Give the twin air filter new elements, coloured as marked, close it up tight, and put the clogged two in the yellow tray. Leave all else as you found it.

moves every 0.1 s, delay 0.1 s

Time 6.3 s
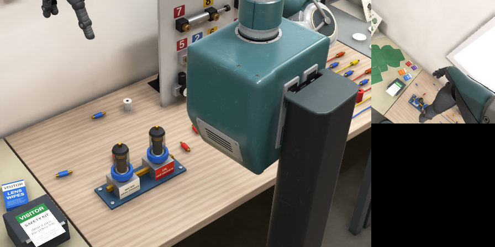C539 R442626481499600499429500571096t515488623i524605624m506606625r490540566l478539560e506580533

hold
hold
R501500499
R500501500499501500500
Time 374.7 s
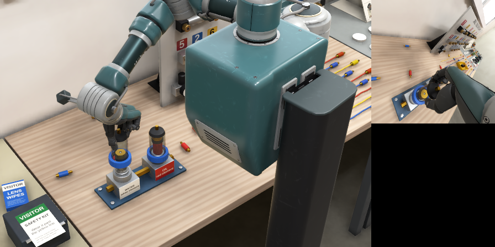C539 R453736527500600500535500594036t515520624i524571625m506571626r489543556l478542551e491650556

R501517499
R501513498
R500510498t503524494i498488497
R500510499
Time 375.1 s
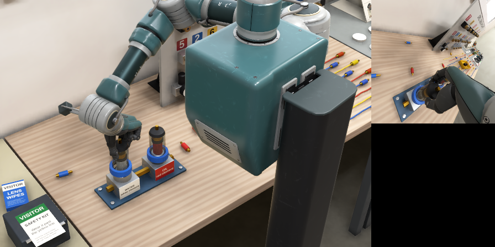C539 R453743526500600500535500594036t514520624i524571625m506571626r489543556l478542551e491655555

R501511499
R501510499t503525493i498487497m500489496
R500510499t503526493
R500511499t503527493i498486497m500488497
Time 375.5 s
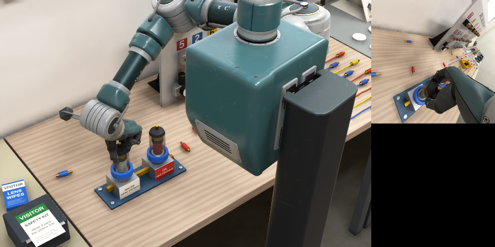C539 R453746527500600501535499594036t515520624i524571625m506571625r489543556l478542551e491657554

R500512499499500500500t503530491i498485496m499486495
Rt504532490i498484496m499484495
R500509498
R500505498t504534489i498483495
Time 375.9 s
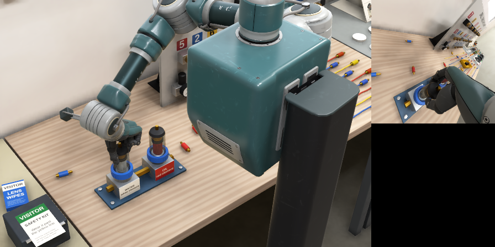C539 R453747527500600501535500594035t514520624i523570625m505571624r489543556l478542551e491657554

R501500498m501484495
R501498498i498483496
R500497498t504533490i498484496
Rt504531491i498485496m500485495
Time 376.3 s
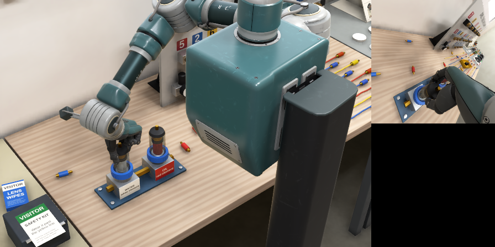C539 R453746527500600500535500594036t514520624i524570625m506571624r489543556l478542551e491657554

Rt503528492i498486496m499486495
Rt503526493i499487497m499487496
Rt503524494i499488497m500488496
Rt502518496i499491498m500491497
Rt501506499i499497499m500497499
Rt500499500i499500500m500501500
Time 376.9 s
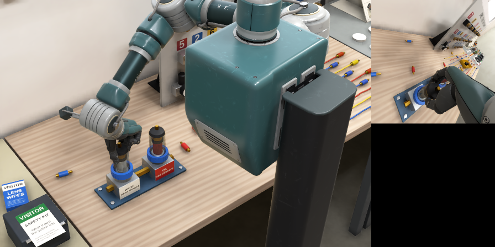C539 R453746526500600500535500594036t514519624i524571625m506571625r489543556l478542551e491657554

Rt500499500i499501500m500501500
R501500499500500501500t500499500i500502500m500502500
R502506499502500506500t500498500i500502500m500502500
R504512499505500513500t500495500i500506500m500505500r500499501l500499501
R506517498508500522500t501490500i500510500m500511500r500499502e511524503
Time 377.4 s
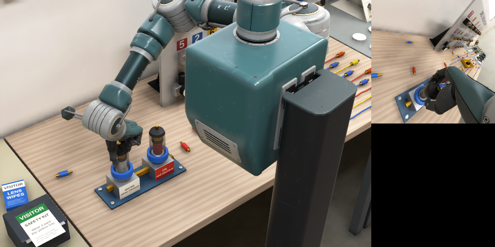C539 R453747526494600502535500594042t514517624i524574625m506574625r489543556l478542551e491657554

R507519497510500528500t501489500i500513500m500513500r500498506l501498505e513531502
R507522497509500525500t501492500m501510500r500499504l501499504
R505524497506500518500r500498507l501499506
R502520498503500509500t500499500
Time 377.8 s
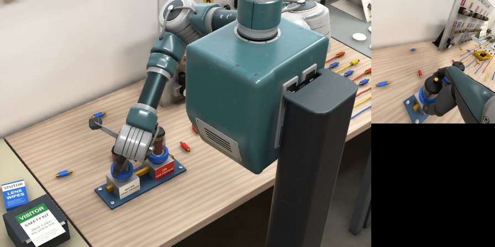C539 R454755527462591514535500594066t515506624i524587625m506587625r490541561l478540555e495667554

R500514498r500499505l501499504
R500506499r500500502l500500502
hold
hold
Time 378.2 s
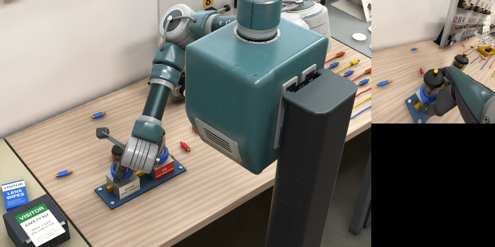C539 R454760526458589515535501594067t515505624i524587625m507588625r490540566l478539559e495672552

hold
Rt500506500i500495500m500494500
Rt500512500i500489500m500489500
Rt500506500i500497500m500497500l501500500
Rt501520498i499492500m500492499r500501498l501500498
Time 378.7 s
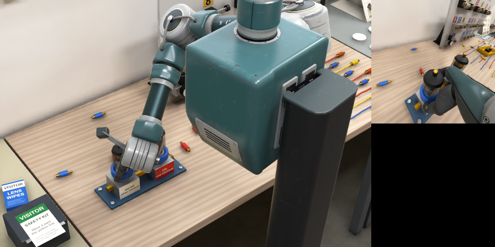C539 R454760526458589515535501594055t515511624i524581626m507581625r490540566l478539559e495671553

Rt503535493i498486498m499487497r500500497
R500500500501502500500t504545486i498479496m499480494l501500497
R500500499501511500500r500500497
R499500498501523500500t505544486i498477495m500479494r500500497l501500498
